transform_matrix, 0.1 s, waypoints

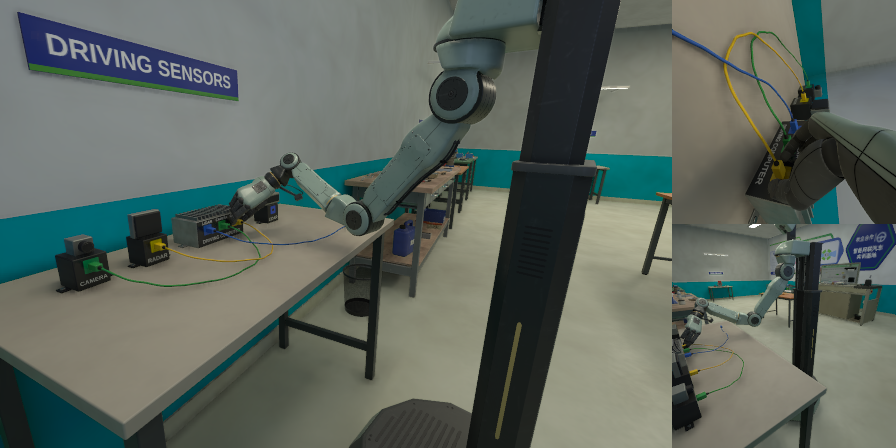R 760 107 62, 65 12 -75, -18 98 0, 19, tips 21 31 149, 21 85 150, 8 52 83, -13 49 74. Base. Camera -163 783 351, 58 -77 -26, -80 -60 3
matrix: -0.740 -0.179 0.649 0.760 -0.134 0.984 0.119 0.107 -0.660 0.001 -0.752 0.062; gripper: 0.019; thumb: 0.021 0.031 0.149; index: 0.021 0.085 0.150; middle: 0.008 0.052 0.083; ring: -0.013 0.049 0.074
base: 0.000 0.000 0.000

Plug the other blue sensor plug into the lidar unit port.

matrix: -0.736 -0.166 0.657 0.760 -0.121 0.986 0.114 0.107 -0.667 0.005 -0.745 0.062; gripper: 0.027; thumb: 0.020 0.024 0.149; index: 0.020 0.088 0.150; middle: 0.008 0.052 0.088; ring: -0.013 0.049 0.079
base: 0.000 0.000 0.001
